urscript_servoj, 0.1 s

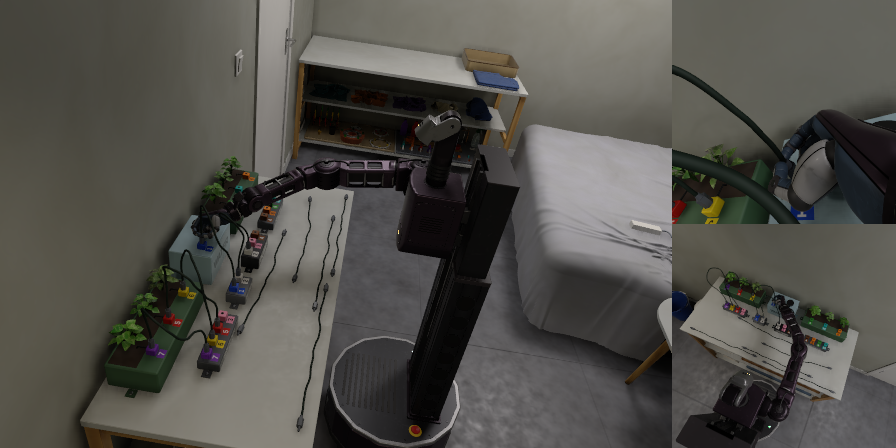R joints 84 3 -100 44 91 -11 80, 708 149 152, 13 90 -41, 98 -17 -7, 0, tips 15 30 90, 16 44 91, 6 38 53, -8 36 47, -18 35 43. Torso joints 578. Base. Camera 274 1303 1075, 3 -82 -57, -99 -12 12
servoj([1.4656, 0.0454, -1.7377, 0.7751, 1.5879, -0.1837, 1.3956])
rq_move(255)
set_thumb([0.015, 0.030, 0.090])
set_index([0.016, 0.044, 0.091])
set_middle([0.006, 0.038, 0.053])
set_ring([-0.008, 0.036, 0.047])
set_little([-0.018, 0.035, 0.043])
set_torso([0.578])
set_base([0.000, 0.000, 0.0000])

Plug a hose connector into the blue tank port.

servoj([1.4650, 0.0444, -1.7368, 0.7733, 1.5884, -0.1835, 1.3937])
set_thumb([0.015, 0.030, 0.089])
set_index([0.016, 0.048, 0.090])
set_middle([0.006, 0.038, 0.058])
set_ring([-0.008, 0.035, 0.052])
set_little([-0.018, 0.034, 0.046])
set_base([0.000, 0.000, 0.0001])
